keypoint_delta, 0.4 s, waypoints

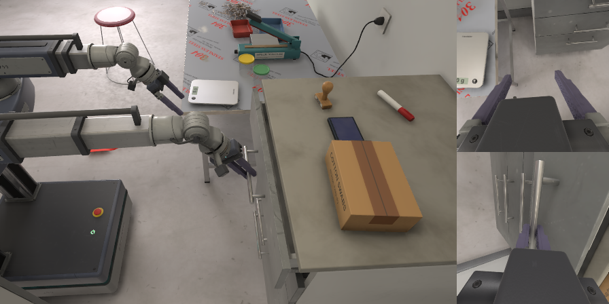R 64 694 505, 58 82 3, 81 -58 4, 12. L -168 695 813, 57 82 3, 5 0 -100, 80. Camera 1486, 0 76 65, 100 -1 0

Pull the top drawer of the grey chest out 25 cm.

R363500492507494501489507500 L500499500500501499500501499
